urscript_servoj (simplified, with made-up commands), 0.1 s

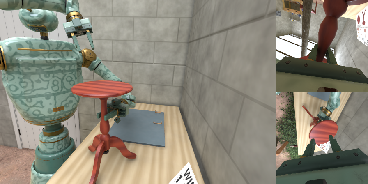R joints 133 2 -78 97 139 -120 -14, 377 71 510, 50 6 -86, 39 87 29, 46. L joints 43 36 -48 91 145 -40 107, 534 48 245, 30 -95 0, 95 30 0, 27. Torso joints 366. Base. Camera 993 -247 505, -65 71 -27, 73 69 4
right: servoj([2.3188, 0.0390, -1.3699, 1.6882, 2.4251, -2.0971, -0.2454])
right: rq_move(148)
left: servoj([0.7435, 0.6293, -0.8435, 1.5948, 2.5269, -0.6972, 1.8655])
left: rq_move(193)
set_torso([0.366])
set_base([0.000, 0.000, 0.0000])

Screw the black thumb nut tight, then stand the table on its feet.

right: servoj([2.3198, 0.0393, -1.3699, 1.6906, 2.4257, -2.0966, -0.2436])
left: servoj([0.7355, 0.6245, -0.8407, 1.5882, 2.5292, -0.7024, 1.8562])
left: rq_move(255)
set_base([0.000, 0.000, 0.0003])
